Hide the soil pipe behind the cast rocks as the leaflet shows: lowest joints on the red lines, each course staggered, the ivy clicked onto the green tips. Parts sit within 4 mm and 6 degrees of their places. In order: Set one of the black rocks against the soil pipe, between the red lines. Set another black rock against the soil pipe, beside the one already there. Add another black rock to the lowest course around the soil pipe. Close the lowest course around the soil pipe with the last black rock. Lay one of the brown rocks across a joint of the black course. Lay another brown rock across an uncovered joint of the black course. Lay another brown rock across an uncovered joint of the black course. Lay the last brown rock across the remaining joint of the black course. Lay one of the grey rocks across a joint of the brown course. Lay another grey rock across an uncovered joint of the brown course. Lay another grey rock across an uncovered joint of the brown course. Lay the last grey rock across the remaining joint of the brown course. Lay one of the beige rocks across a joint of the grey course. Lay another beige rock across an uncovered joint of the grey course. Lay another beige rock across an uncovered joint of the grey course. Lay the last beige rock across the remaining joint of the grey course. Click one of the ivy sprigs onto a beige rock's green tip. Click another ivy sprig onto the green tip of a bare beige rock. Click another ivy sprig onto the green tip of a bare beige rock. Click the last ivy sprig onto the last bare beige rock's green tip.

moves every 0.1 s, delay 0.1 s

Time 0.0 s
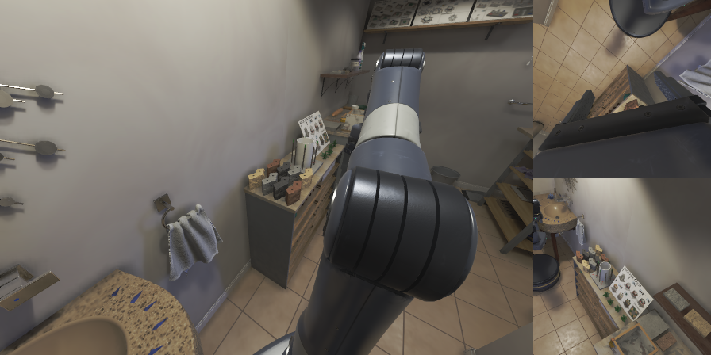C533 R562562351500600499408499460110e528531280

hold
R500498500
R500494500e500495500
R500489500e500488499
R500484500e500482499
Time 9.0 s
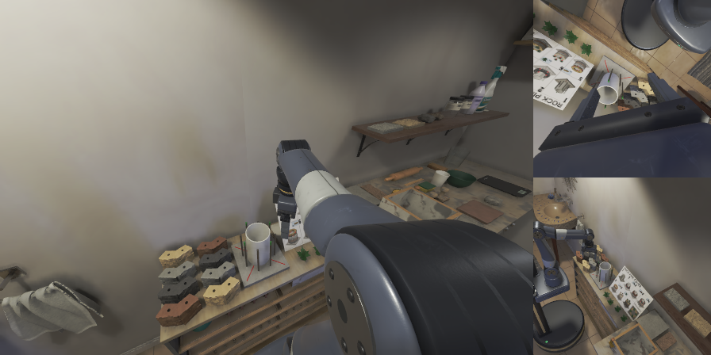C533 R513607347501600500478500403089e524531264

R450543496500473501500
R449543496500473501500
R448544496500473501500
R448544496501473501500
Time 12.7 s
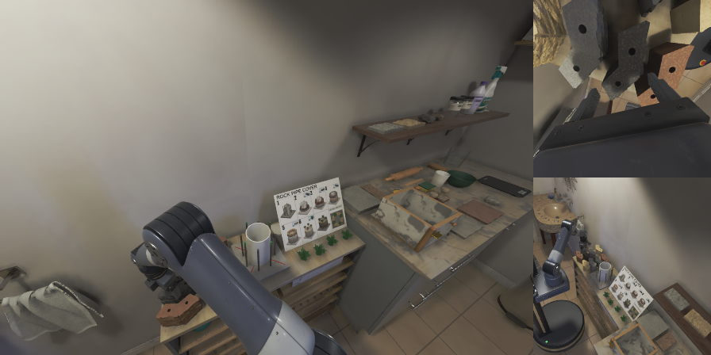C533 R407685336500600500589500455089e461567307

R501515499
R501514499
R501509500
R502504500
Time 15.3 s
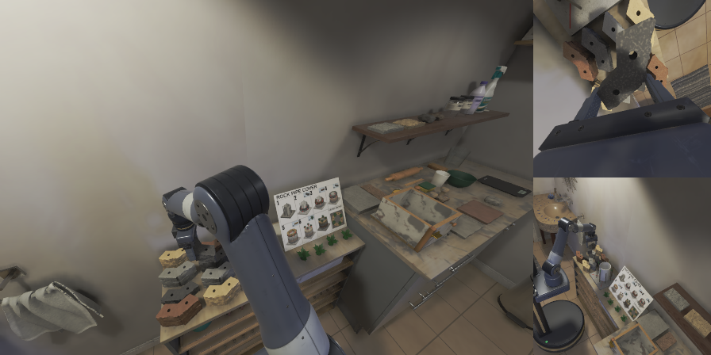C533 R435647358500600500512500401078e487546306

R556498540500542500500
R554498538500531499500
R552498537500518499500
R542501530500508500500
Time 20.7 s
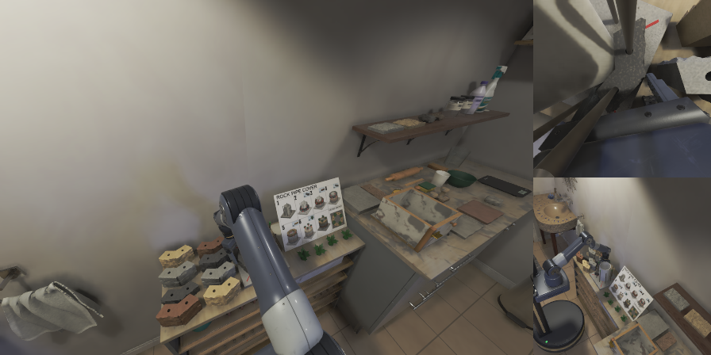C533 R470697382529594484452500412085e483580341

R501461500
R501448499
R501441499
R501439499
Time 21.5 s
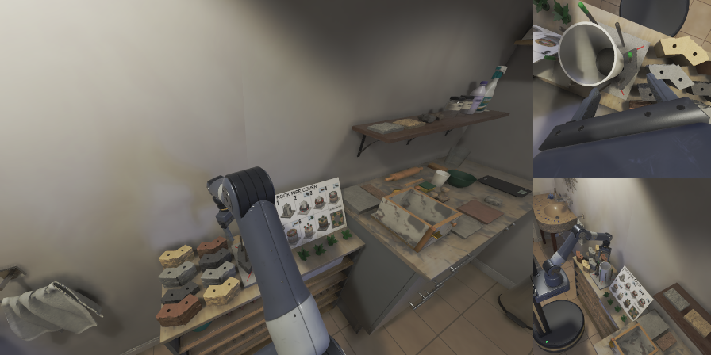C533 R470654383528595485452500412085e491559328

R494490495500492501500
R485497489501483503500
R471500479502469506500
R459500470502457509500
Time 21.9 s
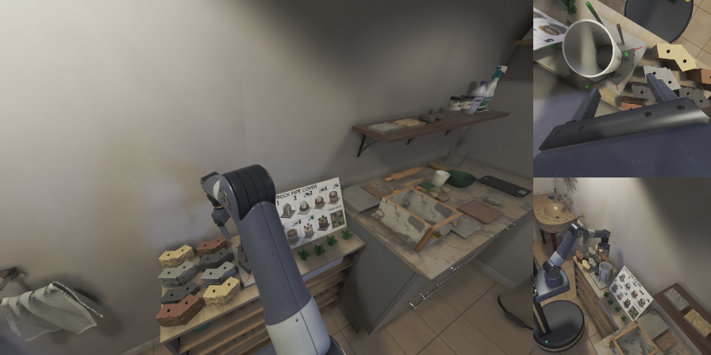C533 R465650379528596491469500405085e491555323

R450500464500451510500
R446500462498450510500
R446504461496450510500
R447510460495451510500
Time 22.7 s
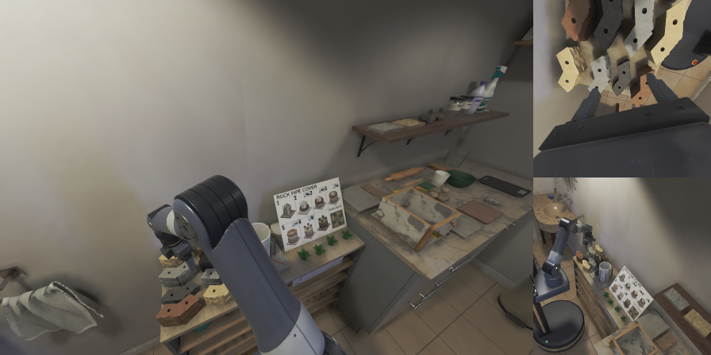C533 R421660347502600502585499448085e478551306

R467546474
R475542481499499501500
R486532489
R496519495
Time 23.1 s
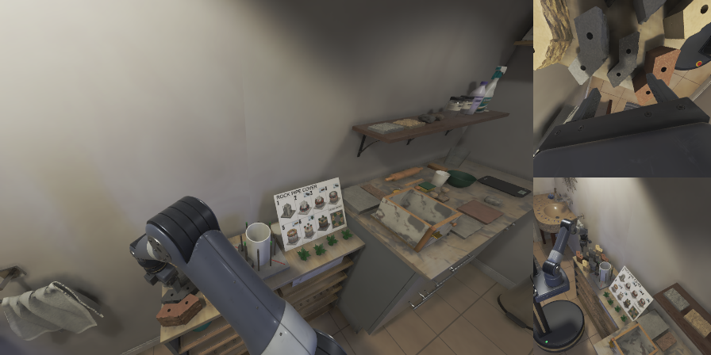C533 R408680337501600500589499455085e464563306

R500509499500501501500
R501503500
hold
hold
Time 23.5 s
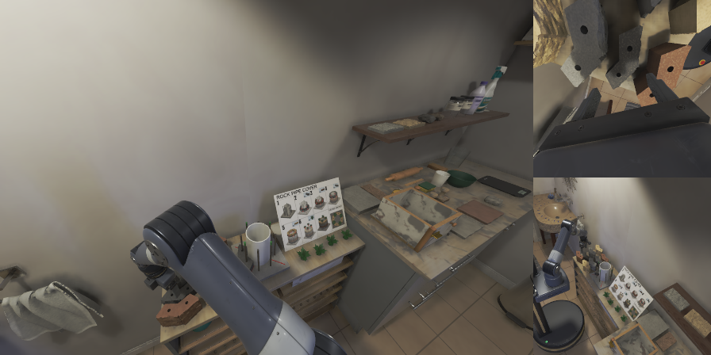C533 R407683336500600500589500455085e461566307

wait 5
R501504500
R500510500
R500519500
R501526499
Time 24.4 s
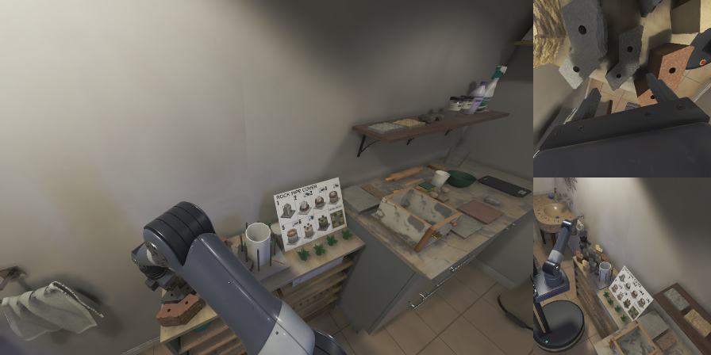C533 R407686337500600500589500454085e460568307

R501531499
R501530500
R501521500
R501512500
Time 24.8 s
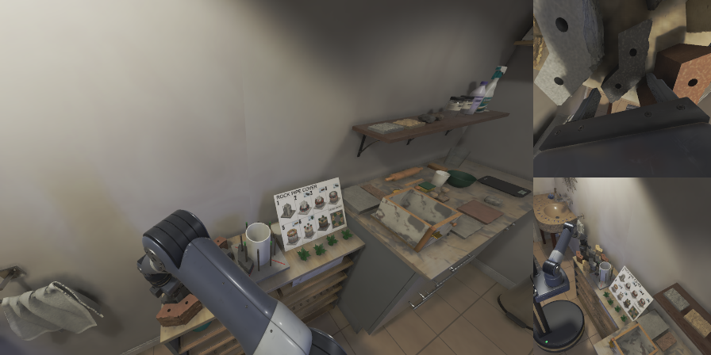C533 R407699336500600500589500455085e456576310

R501504500
hold
hold
R501499499500501500475
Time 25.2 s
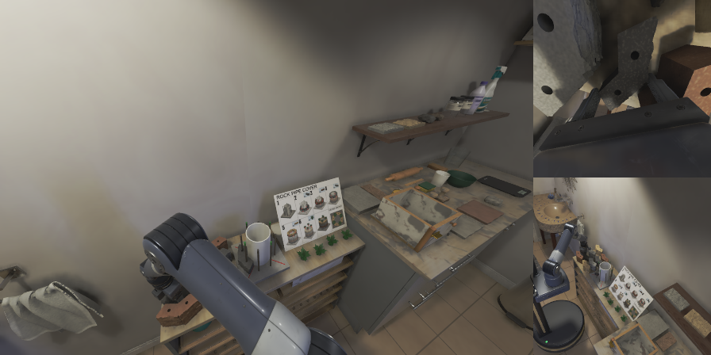C533 R407702337500600500589500454085e455578311

hold
hold
hold
R501494500
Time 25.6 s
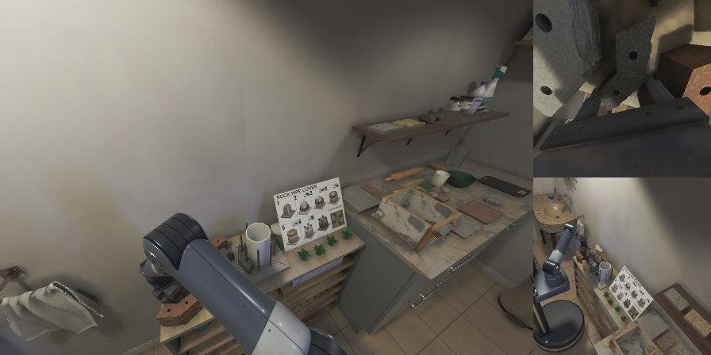C533 R407702336500600500589500454078e455578311

R501485500
R501469500
R501450500
R502439500
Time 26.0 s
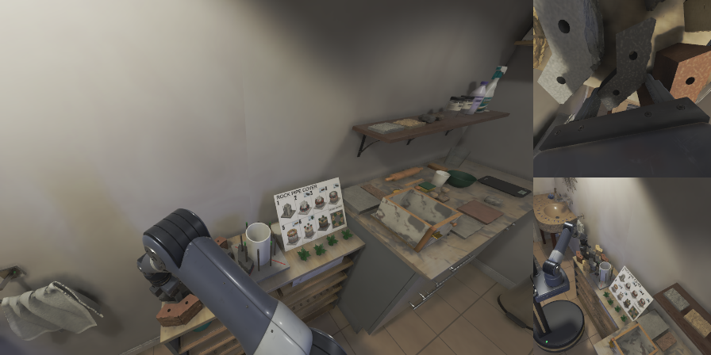C533 R407693336500600500589500454078e457574309

R502437500
R507436504500507500500
R515437511500517500500
R526443521500529500500
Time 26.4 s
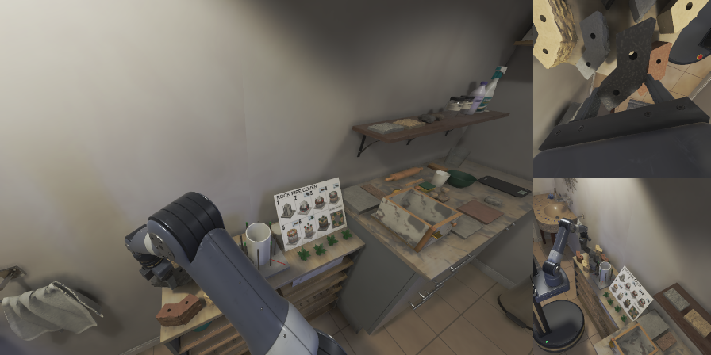C533 R409666338500600500584500447078e467559304

R537456530500540500500
R545470537500549500500
R550484540500552500500
R550494541500552499500
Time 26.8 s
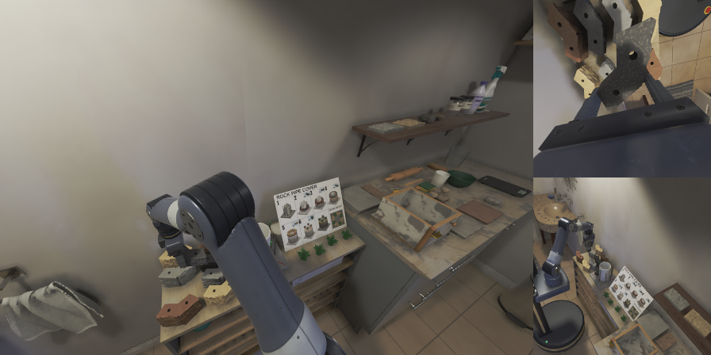C533 R425650352499600500536500407078e481549305

R552498543500554499500
R552498543500554500500
R552498542500553500500
R552498541500553500500
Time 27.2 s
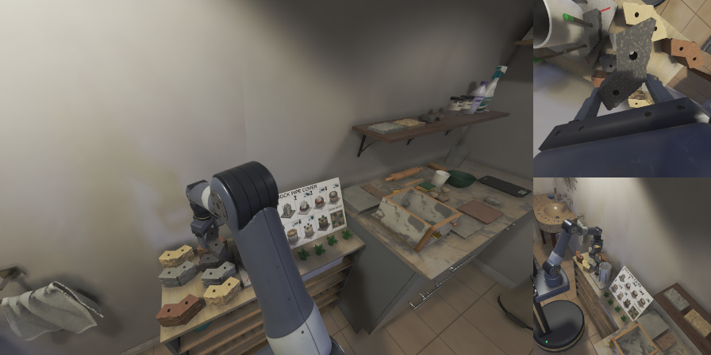C533 R447649371499600500457500410078e491547312

R552498542500553500500
R552498542500553500500
R551498541500553499500
R549498540500552500500
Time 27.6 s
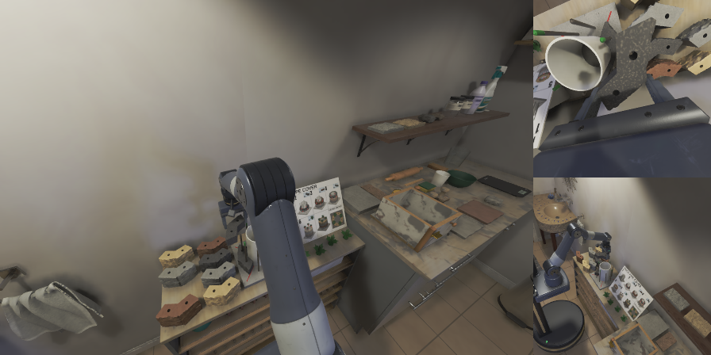C533 R469649389500600500405500470078e500549320

R545498537500550500500
R537498530500542500500
R525498519500529500500
R513499509500516500500
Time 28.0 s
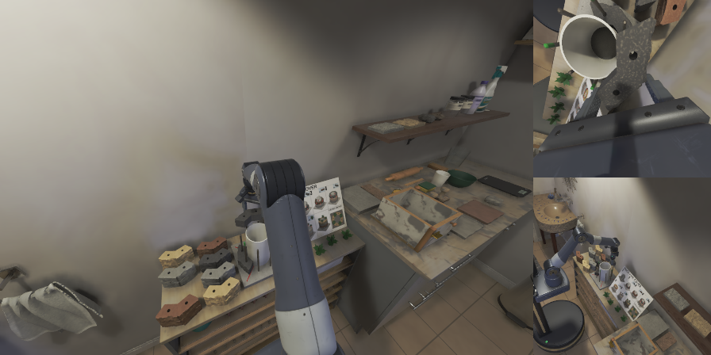C533 R487649404500600500407500537078e507554329

hold
R500500500500501500500
hold
R500499499500500501500
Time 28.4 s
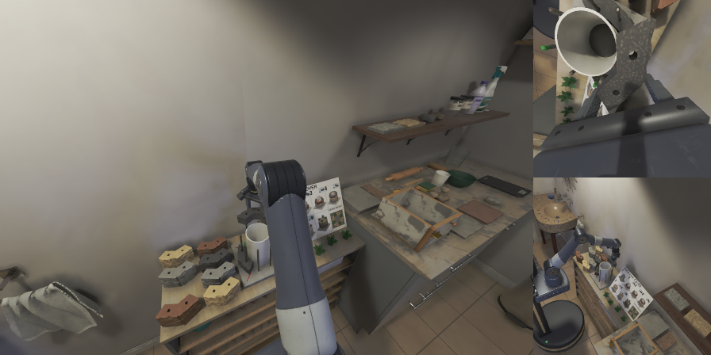C533 R489650406501600500411501546078e509555331

hold
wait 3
R500498498
hold
hold
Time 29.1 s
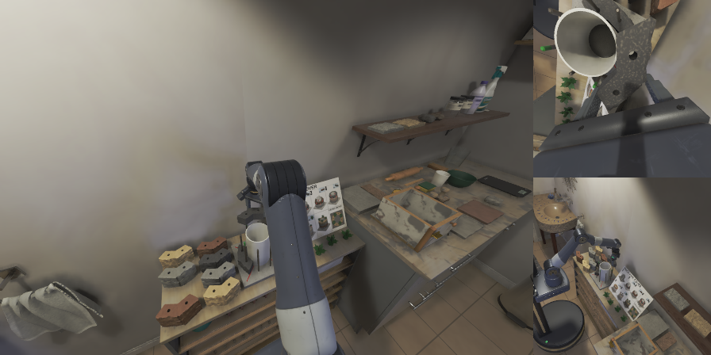C533 R488650406500600500411500546078e509555331

R500498499
hold
R500499499
R499502500
R498505500
R498509500
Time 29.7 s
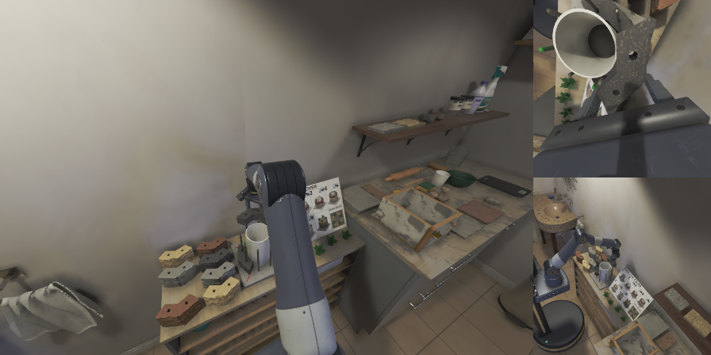C533 R488651406500600500411500546078e508556331

R500512499
R501513499
R501515500
R500516500
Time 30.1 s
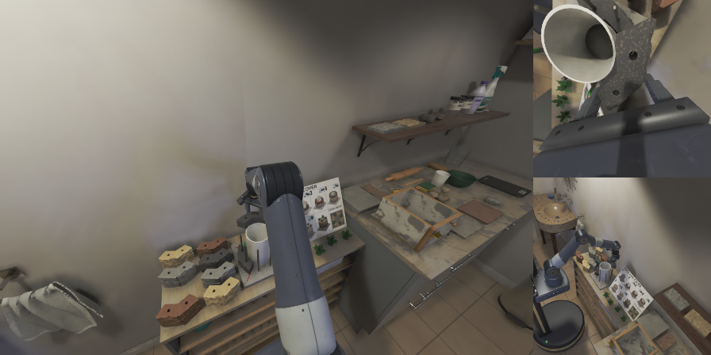C533 R488657406500600500411500546078e508558333

R500517500499500501500
R500520500494501504500
R500522500489502507500
R500522501486502508500
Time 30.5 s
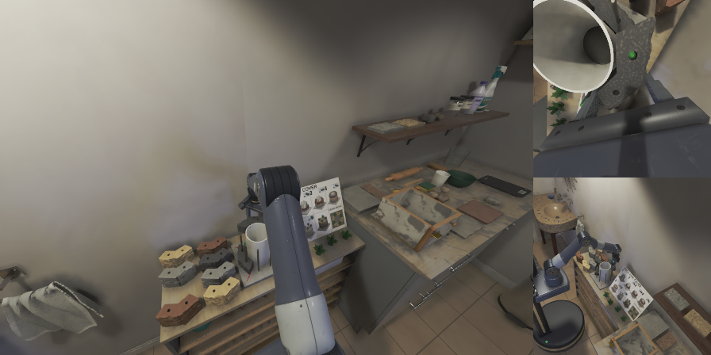C533 R487666406497600493411500545078e507563338

R500524501485503509500
R500524502486503509500
R500524502487502508500
R500526503495501504500
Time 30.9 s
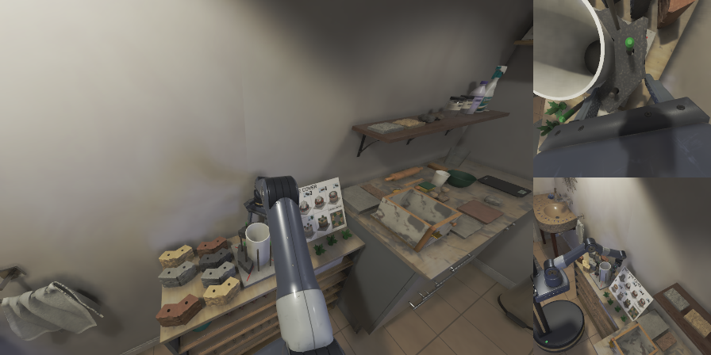C533 R487677406485595471413501549077e510577349

R500528503503501500500
R500527503504500499500
R500527503
R500524503
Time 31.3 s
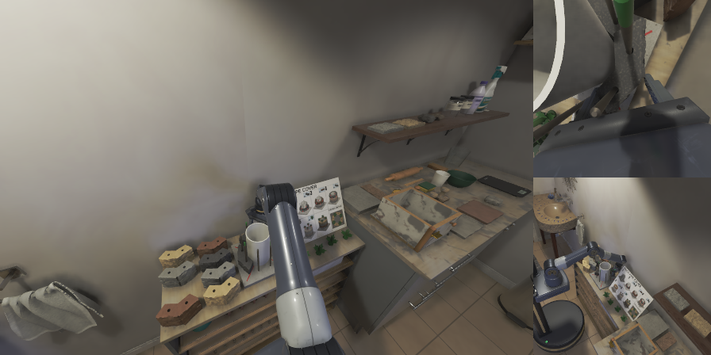C533 R487689406484594470413501549077e510586354

R500518503
R500511503
R500506503
hold
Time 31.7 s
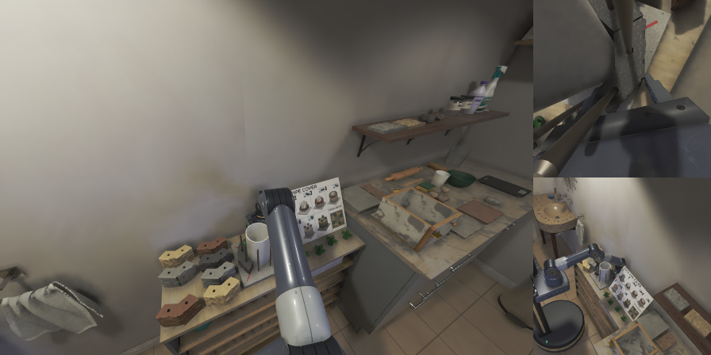C533 R487698406484594470413501549077e510592356

hold
R500500502502500500514
R500500500502500500512
hold
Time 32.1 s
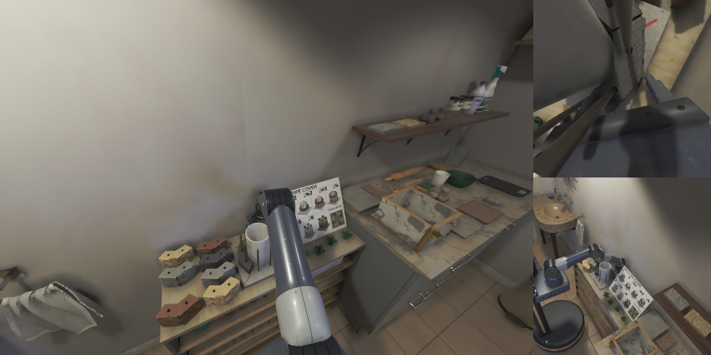C533 R487698406484594471413500549085e510592356

hold
hold
hold
hold
R501490499
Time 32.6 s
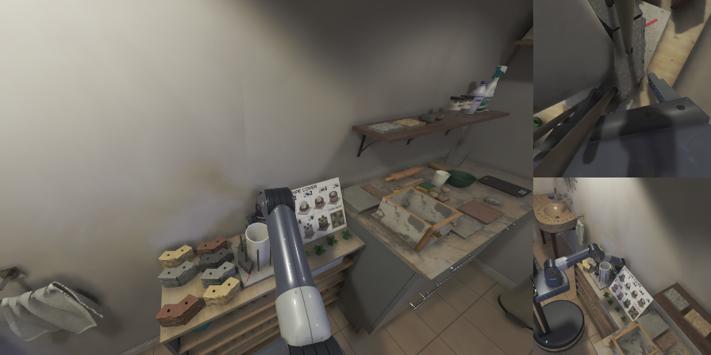C533 R487698406484595472413500549089e510591355

R501477499
R501460499
R500446499
R500438499
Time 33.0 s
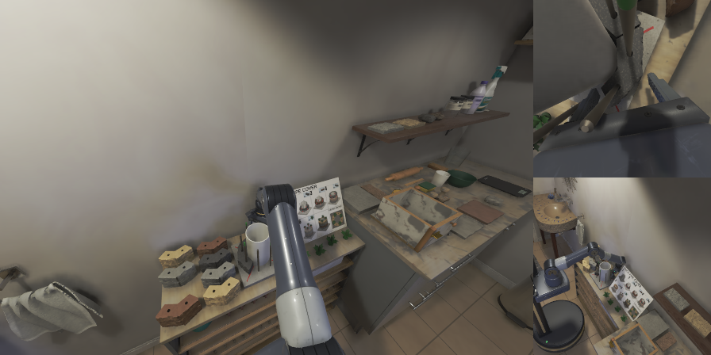C533 R487689406484595472413500549089e510585353

R500437498
R500437499
R500440498
R496451496501504499500
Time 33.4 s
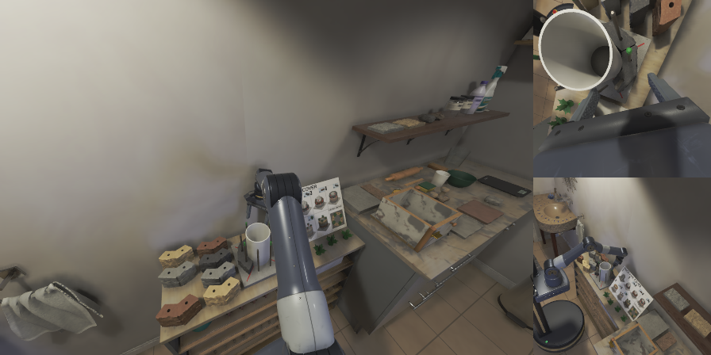C533 R487661406484595472413500549089e511571346

R490465492502510498500
R477481483504522497500
R465495474506534495500
R457506466506541493500
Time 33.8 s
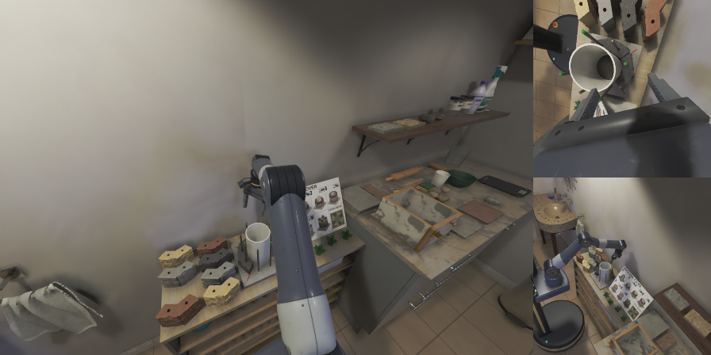C533 R482646402482596479423500564089e510560336

R453515463505543492500
R455525464504541491500
R458533465502539491500
R464542469501536492500
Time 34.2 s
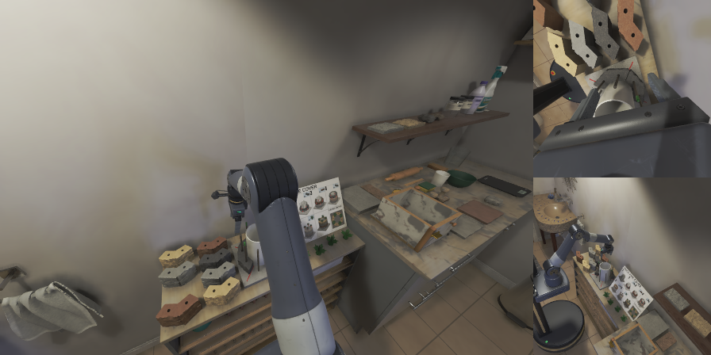C533 R462652387488599496475500597089e501551323

R469549473500533493500
R479550481499524495500
R487546488499515497500
R495532495500507499500
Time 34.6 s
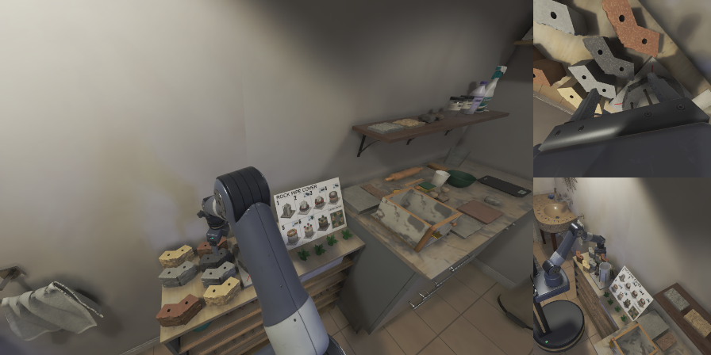C533 R449673376499600500521500598089e487558324

R499520498
R501509499
R501503499
hold
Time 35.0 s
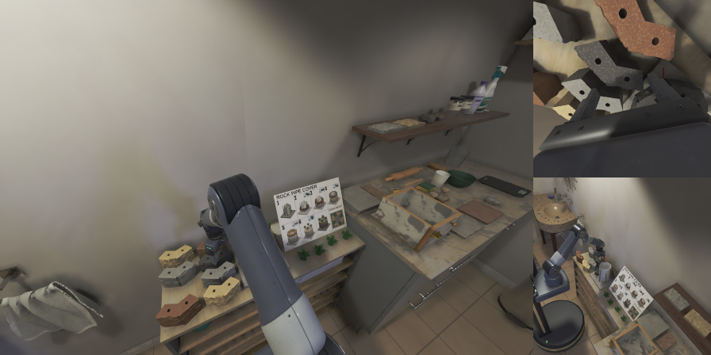C533 R447683374500600500527500596089e483563327

hold
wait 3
R502499500
hold
hold
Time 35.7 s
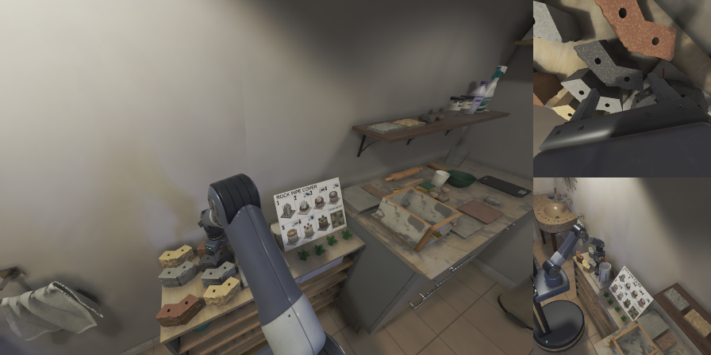C533 R447683375500600500527500596089e483563327

hold
R500503500
R500508500500501500500
R500511500
R500511500
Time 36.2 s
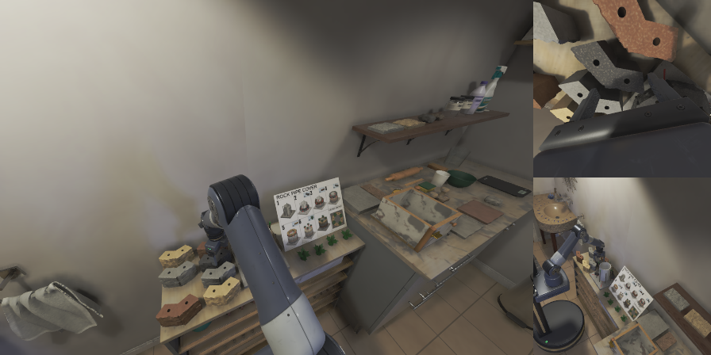C533 R447686375500600500528500596089e483564328

R501510500
R501509499
R501505499
hold
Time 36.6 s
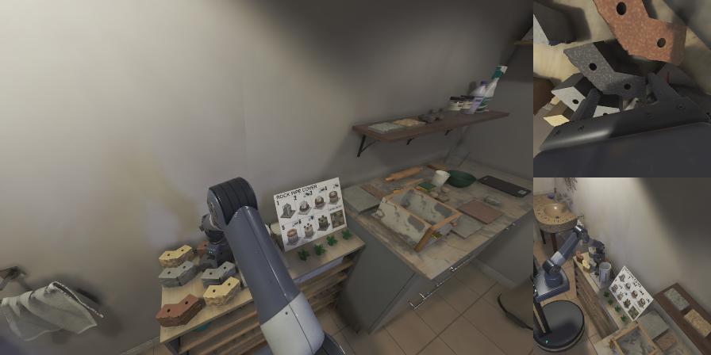C533 R447690375500600500528500596089e481567330

hold
R501499499500500500472
hold
R501499500
hold
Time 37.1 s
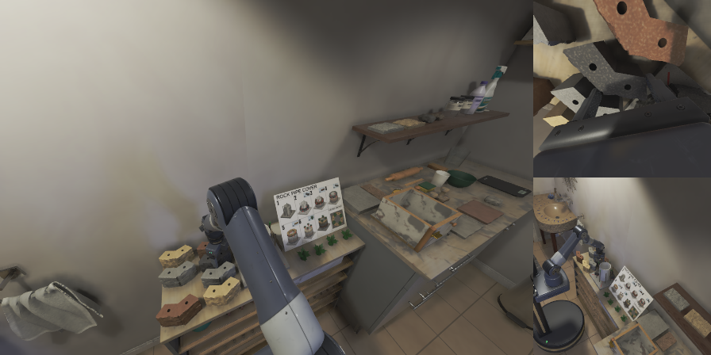C533 R447691375500600500528500596078e481567330

R501497500
R501489499
R501476499
R501457499
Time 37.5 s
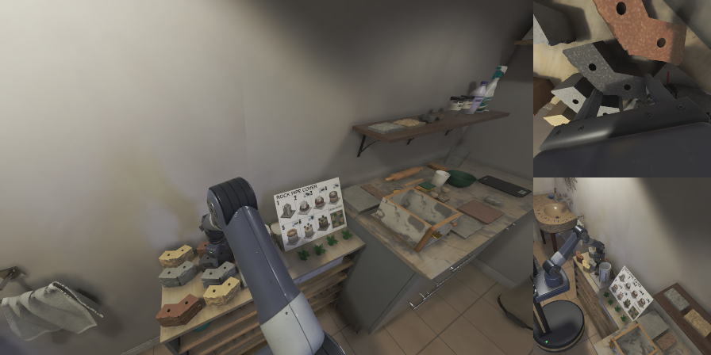C533 R447689375500600500528500596078e482567329

R501441500
R502434500
R506434499
R518445498
